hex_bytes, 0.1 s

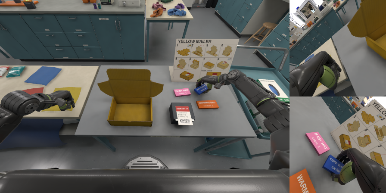R 400 590 490, -1 100 1, -53 -1 85, 45, tips 16 18 124, 21 78 125, 4 78 125, -12 78 122, -27 75 109. L -378 490 292, 1 100 0, 0 0 -100, 0, tips 21 -44 80, 17 -48 124, 6 -43 74, -10 -40 66, -22 -38 60. Base. Head 0 54. Camera 1430, 0 81 58, 100 0 0

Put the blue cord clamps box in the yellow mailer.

8567F3717800800800AF8800800800800800800800800800800800800800800800800800800800800800FFF800800800800800800800800800800800800800800800800800800800800
